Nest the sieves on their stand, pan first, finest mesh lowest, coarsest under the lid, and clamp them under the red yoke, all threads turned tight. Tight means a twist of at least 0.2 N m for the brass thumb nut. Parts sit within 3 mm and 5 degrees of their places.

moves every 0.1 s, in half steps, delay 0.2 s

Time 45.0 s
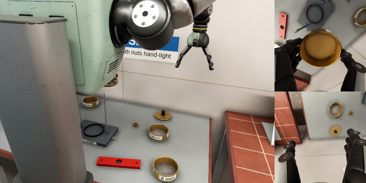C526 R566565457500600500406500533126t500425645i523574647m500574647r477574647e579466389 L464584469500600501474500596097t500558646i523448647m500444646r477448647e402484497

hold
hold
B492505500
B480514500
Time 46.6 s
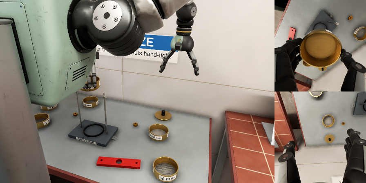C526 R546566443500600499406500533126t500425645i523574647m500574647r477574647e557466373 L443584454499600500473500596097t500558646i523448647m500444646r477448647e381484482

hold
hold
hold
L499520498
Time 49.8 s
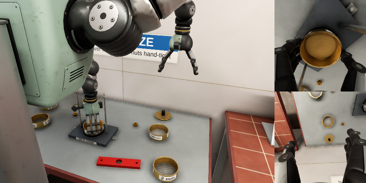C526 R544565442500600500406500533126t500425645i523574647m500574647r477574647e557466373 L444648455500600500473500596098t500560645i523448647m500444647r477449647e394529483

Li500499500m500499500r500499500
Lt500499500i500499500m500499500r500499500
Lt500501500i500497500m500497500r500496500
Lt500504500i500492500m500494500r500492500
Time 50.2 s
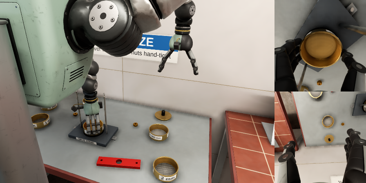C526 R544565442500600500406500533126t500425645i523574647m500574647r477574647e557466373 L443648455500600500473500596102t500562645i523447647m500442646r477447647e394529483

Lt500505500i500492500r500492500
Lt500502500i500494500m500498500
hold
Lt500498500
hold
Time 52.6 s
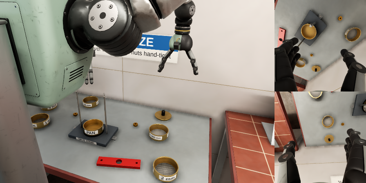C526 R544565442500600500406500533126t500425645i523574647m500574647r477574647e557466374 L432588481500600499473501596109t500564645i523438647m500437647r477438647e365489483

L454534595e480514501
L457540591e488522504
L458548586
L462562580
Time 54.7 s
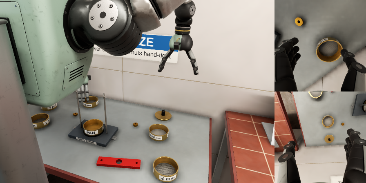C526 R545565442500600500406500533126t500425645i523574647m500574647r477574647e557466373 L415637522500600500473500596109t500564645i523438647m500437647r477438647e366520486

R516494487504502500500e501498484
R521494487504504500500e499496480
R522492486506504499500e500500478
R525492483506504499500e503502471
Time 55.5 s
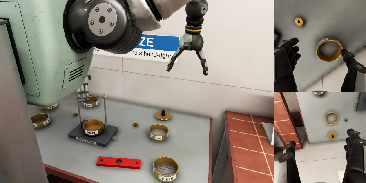C526 R555563436500600509408497538126t500425645i523574647m500574647r477574647e559467360 L415637522500600500473500596109t500564645i523438647m500437647r477438647e366520486

R527500478510504502500e505514462
R524502477510504502500e505518457
R520506477511504504500e506524459
R515510477511502504500e507528461
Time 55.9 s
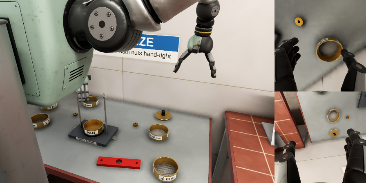C526 R560564432499599515409493540126t500425645i523574647m500574647r477574647e560471350 L415637522500600500473500596109t500564645i523438647m500437647r477438647e367520486

R512512480512502505500e507530461 L499498498
R507516483512500505500e509536464
R501520488512498505500
R494524492513496507500
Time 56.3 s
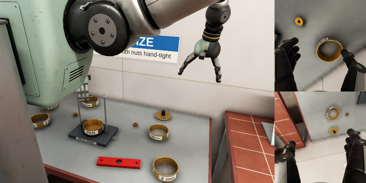C526 R563567429495597523409485540126t500425645i523574647m500574647r477574647e562478339 L415637521500600500473500596109t500564645i523438647m500437647r477438647e367520486

R489524496513496509500e510550475
R482526500512494510500e513560478
R474528506512492510500e515564486
R468530512512492510500e514564493
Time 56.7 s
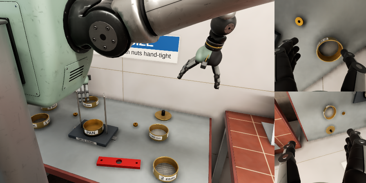C526 R561573429487594532409476535126t500425645i523574647m500574647r477574647e564488333 L415637521500600500473500596109t500564645i523438647m500437647r477438647e367521486

R461530515510490511500e515564499
R452528520508488512500e517568507
R447526524506486512500e519568520
R442526527506484512500e518564527
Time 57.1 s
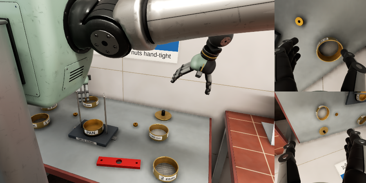C526 R553579433477590537410466526126t500425645i523574647m500574647r477574647e567501332 L415637521500600500473500596109t500564645i523438647m500437647r477438647e367521486

R438522529506482512500e515556535
R435518531504480512500
R435514531503478510500
R434512529503476505500e511540553
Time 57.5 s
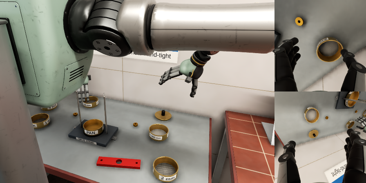C526 R540584439463586537411457512126t500425645i523574647m500574647r477574647e570513338 L415637522500600500473500596109t500564645i523438647m500437647r477438647e367521486

R434508529504476503500e511526557
R436504528503474501500e509516563
R440502524502472499500e508512570
R444500522500472496500e505502572
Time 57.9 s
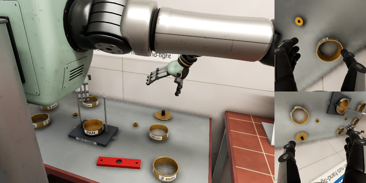C526 R525587447454584529411454491126t500425645i523574647m500574647r477574647e572519350 L415637521500600500473500596109t500564645i523438647m500437647r477438647e367521486

R449500519499474494500e504490570
R458498515500474491500e502484566
R465494511499474489500e496482563
R471494508498476487500e499472564
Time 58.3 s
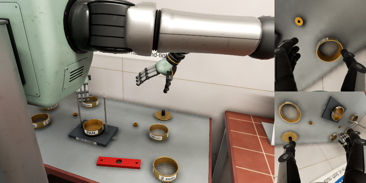C526 R516587450453586521412458476126t500425645i523574647m500574647r477574647e573518364 L415637521500600499473501596109t500564645i523438647m500437647r477438647e366521486

R479498506500478487500e494466555
R489496505499478485500e492464551
R495492503498478483500e490458550
R501492502497482481500e485460550
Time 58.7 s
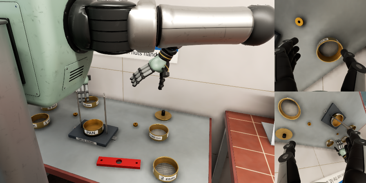C526 R512587452461591511414468459126t500425645i523574647m500574647r477574647e571511375 L415637522500600500473500596109t500564645i523438647m500437647r477438647e366520486

R505490502497484481500e488456542
R513492500497486481500e485452537
R518490500497486481500e483452533
R520486499497488481500e483454529
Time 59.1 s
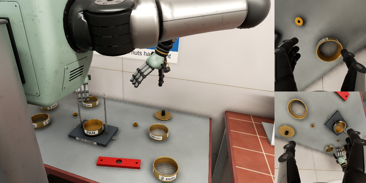C526 R514585452472596506416478451126t500425645i523574647m500574647r477574647e569501383 L415637522500600500473501596109t500564645i523438647m500437647r477438647e366520486

R523486497497490481500e483456524
R524484499498492483500e483458520
R524484499499494485500e482460518
R525486496499494485500e483464515
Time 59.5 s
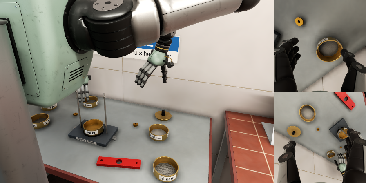C526 R520583452484599502418488444126t500425645i523574647m500574647r477574647e565492388 L415637522500600500473500596109t500564645i523438647m500437647r477438647e366520486

R523486497497494486500e485468514
R521486496498496487500e485474514
R519486497499498489500e486476512
R514488497500498491500e488480508
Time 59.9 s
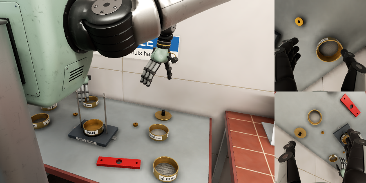C526 R526580452494600501419496441126t500425645i523574647m500574647r477574647e563485389 L415637522500600500473500596109t500564645i523438647m500437647r477438647e366520486

R512492496499498494500e491486509
R508494498e493490508
R505496497499500498500
hold
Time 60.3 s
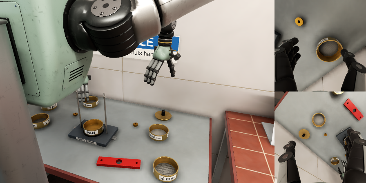C526 R529578452499600500420499440126t500425645i523574647m500574647r477574647e561481390 L415637522500600500473500596109t500564645i523438647m500437647r477438647e366520486

hold
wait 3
R496496497
R496496496
hold
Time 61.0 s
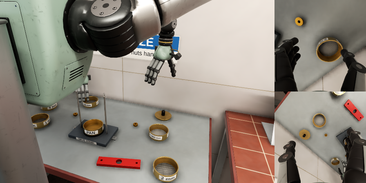C526 R529578452499600500420499440126t500425645i523574647m500574647r477574647e561481390 L415637522500600500473500596109t500564645i523438647m500437647r477438647e367520486

hold
hold
R499520498t500502500i500498500m500498500r500498500
R499546498t500505500i500495500m500495500r500495500
R499572498501500497500e506544526
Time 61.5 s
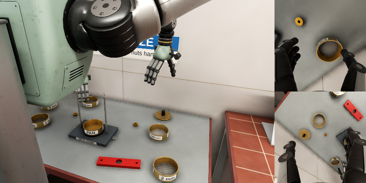C526 R529578452499600500420500440126t500425645i523574647m500574647r477574647e561481390 L415637522500600500473500596109t500564645i523438647m500437647r477438647e366520486

R499588498t500504500i500496500m500496500r500496500e508560529
R501596497t500503500i500497500m500497500r500497500e511572526
R501598497t500505502i500497501m500497501r500497501e506570526
R500598496t500499500i500500499m500500499r500500499e503564523
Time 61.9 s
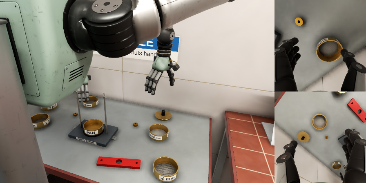C526 R529598452501600500420500440119t500431645i523567647m500567647r477567647e563493395 L415637522500600500473500596109t500564645i523438647m500437647r477438647e366520486

R500598496t500500499i500501500m500501500r500501500e500574522
R499598498t500508502i500496501m500496501r500496501e499572521
R499596498t500500499i500499500m500499500r500499500e492564524
R501594497t500502500i500499500m500499500r500499500e491572518
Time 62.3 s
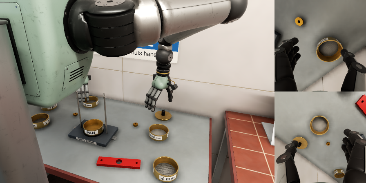C526 R529619452500600500420500440115t500433646i523566647m500566647r477566647e563508399 L415637522500600500473500596109t500564645i523438647m500437647r477438647e366520486

R500588496t500507501i500497501m500497501r500497501
R500568496t500498499i500501499m500501499r500501499
R499542498i500502499m500502499r500502499
R497520499
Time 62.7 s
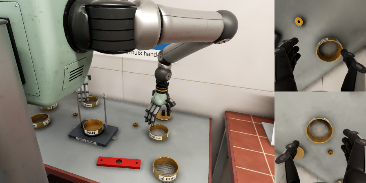C526 R529637452500600500420500440109t500437647i523564648m500564648r477564648e562521402 L415637522500600500473500596109t500564645i523438647m500437647r477438647e366520486

hold
hold
hold
hold
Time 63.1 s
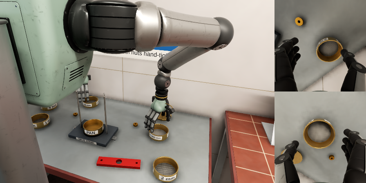C526 R529641452500600500420500440115t500433645i523566647m500566647r477566647e561523403 L415637522500600500473500596109t500564645i523438647m500437647r477438647e366520486

R503516501500502500500
R504536503
R501546502
R500544500t500503500i500498500m500498500r500498500
R499534498t500506500i500495500m500495500r500495500
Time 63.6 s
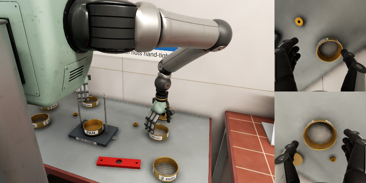C526 R530646453500600500420500441116t500433645i523566647m500566647r477566647e560527405 L415637522500600500473500596109t500564645i523438647m500437647r477438647e366520486

R498522496t500509500i500492500m500492500r500492500
R498510496t500510500i500490500m500490500r500490500
Rt500508500i500489500m500489500r500489500
Rt500499500i500489500m500500501r500489500
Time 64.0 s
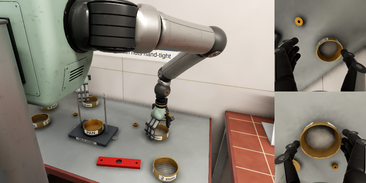C526 R530653453500600500420500441102t500439645i523559647m500559647r477559647e558530406 L415637522500600500473500596109t500564645i523438647m500437647r477438647e366520486

Rt500500501i500500501m500497501r500500501
Rt500513502i500498501m500492501r500497501
Rt500526502i500493501m500486501r500492501
Rt500527500i500489500r500488500
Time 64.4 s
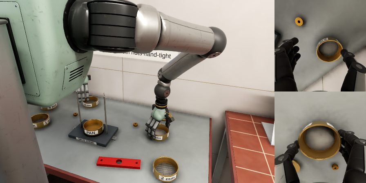C526 R530653453500600500420500441100t500439645i523552647m500557647r477553647e559530406 L415637522500600500473500596109t500564645i523438647m500437647r477438647e366520486

Rt500528499i500485500m500481500r500483500
Ri500484499
Rm500480500
R500494500
R498472501
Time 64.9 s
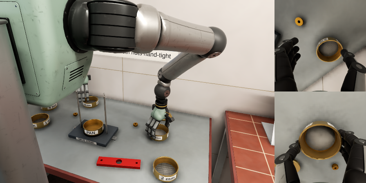C526 R530653453500600500420500441096t500442646i523551647m500556647r477552647e559530406 L415637522500600500473500596109t500564645i523438647m500437647r477438647e366520486

R497444499
R497414499e513450491
R499394498
R497384499
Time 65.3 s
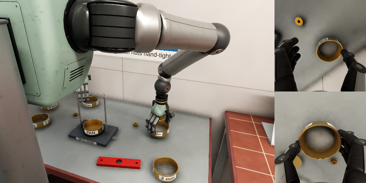C526 R530643453500600500420500441096t500442646i523550647m500556647r477552647e561524403 L415637522500600500473501596109t500564645i523438647m500437647r477438647e366520486

R497386499
R496388500
R491388500e502444490
R478390500e494444501
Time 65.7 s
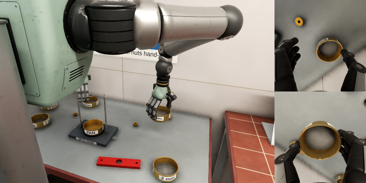C526 R530618453500600501420501441096t500442646i523550647m500556647r477552647e565511397 L415637522500600500473500596109t500564645i523438647m500437647r477438647e366520486

R462394501e490446507
R441406503e479438524
R423416503e466434540
R408436504498500501500e457434549
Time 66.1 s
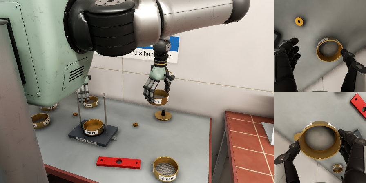C526 R522596453500600501419501441096t500442646i523550647m500556647r477552647e563498398 L415637522500600500473500596109t500564645i523438647m500437647r477438647e366520486

R399452504e450446557
R392464503e445462564
R389472502
R387474503
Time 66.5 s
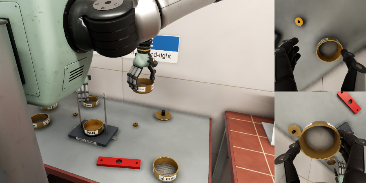C526 R498584454501600500419501441096t500442646i523550647m500556647r477552647e553487409 L415637522500600500473501596109t500564645i523438647m500437647r477438647e366520486

R389476502
R391476501
R391476501499502503500e421484556
R389476502
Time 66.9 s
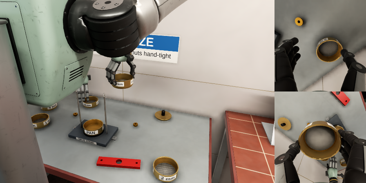C526 R477580455501600500419501441096t500442646i523550647m500556647r477552647e538483423 L415637522500600500473501596109t500564645i523438647m500437647r477438647e366520486

R391478501
R391486501
R400504501500500500500
R431546501
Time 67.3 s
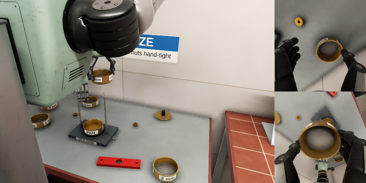C526 R453576456500600500419500442096t500442646i523550647m500556647r477552647e519481434 L415637522500600500473501596109t500564645i523438647m500437647r477438647e366520486

R466586499e461552533
R492606497e480564528
R503610496e485570523
R504610496
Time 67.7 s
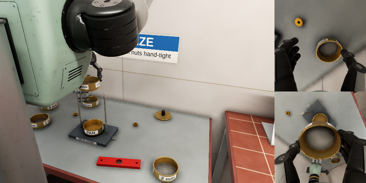C526 R443595457501600500419500442096t500442646i523550647m500556647r477552647e508490442 L415637522500600500473501596109t500564645i523438647m500437647r477438647e367520486

R502608495e495586516
R500606496
R503602496
R503578496
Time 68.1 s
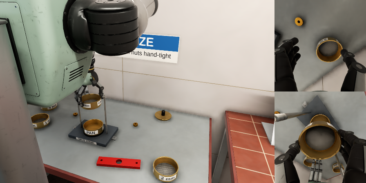C526 R443617457501600500419500442096t500442646i523550647m500556647r477552647e505508446 L415637522500600500473501596109t500564645i523438647m500437647r477438647e366521486

R503552496
R503524496
R501506497
R501498497
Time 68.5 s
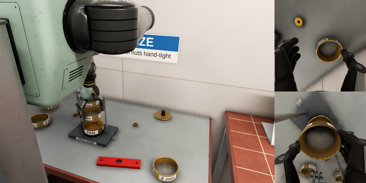C526 R444629457500600500419500442096t500442646i523550647m500556647r477552647e504517446 L415637522500600500473501596109t500564645i523438647m500437647r477438647e366520486

R501498497500502500500
hold
hold
hold
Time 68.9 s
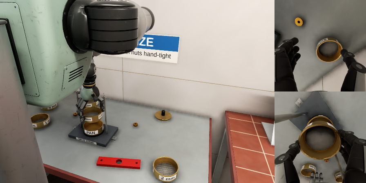C526 R443630457500600500418500442096t500442646i523550647m500556647r477552647e504517446 L415637522500600500473501596109t500564645i523438647m500437647r477438647e366520486

hold
R503496496
R505496497
hold
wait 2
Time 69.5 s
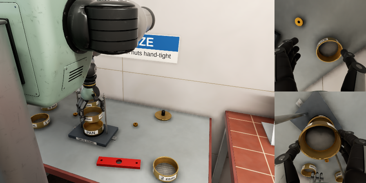C526 R444629457500600500418500442096t500442646i523550647m500556647r477552647e504517446 L415637522500600500473501596109t500564645i523438647m500437647r477438647e366520486

R500516491
R501534488
R503538487
R503532492
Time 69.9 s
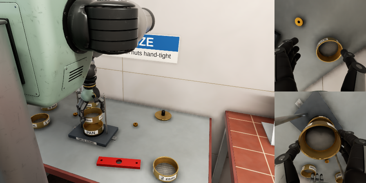C526 R444633456500600500418500442096t500442646i523550647m500556647r477552647e504520446 L415637522500600500473501596109t500564645i523438647m500437647r477438647e366521486

R502526495
R501516497
R501512497
R501510497t500520500i500490500m500486500r500489499
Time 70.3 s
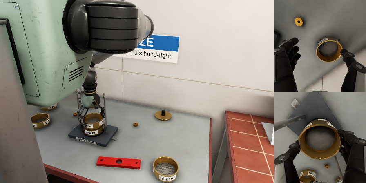C526 R444640455500600500418500442096t500442646i523550647m500556647r477552647e503525446 L415637522500600500473501596109t500564645i523438647m500437647r477438647e366520486

R501506497t500507500i500497500m500495500r500496500
Rt500500501i500501500m500501500r500501500
Rt500500501
Ri500501500m500501500r500501500
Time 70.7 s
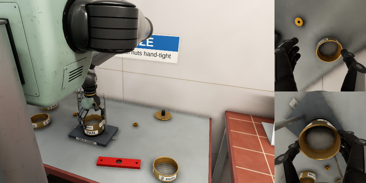C526 R444641455501600500418501442099t500440645i523551647m500557647r477552647e503526446 L415637522500600500473500596109t500564645i523438647m500437647r477438647e366520486

Rt500500501i500501500m500501500r500501500
Rt500498500i500503500m500503500r500503500
Rt500495499i500509500m500507500r500508500
Ri500509500m500506500r500508500
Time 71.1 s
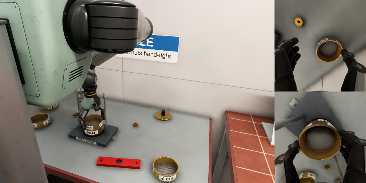C526 R444641455500600500418500442102t500439646i523553647m500559647r477554647e503526446 L415637522500600499473501596109t500564645i523438647m500437647r477438647e366521486

Rt500498499m500503500
Rm500499500
hold
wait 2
R501474497e499476503 L507502510t500502500i500498500m500498500r500497500
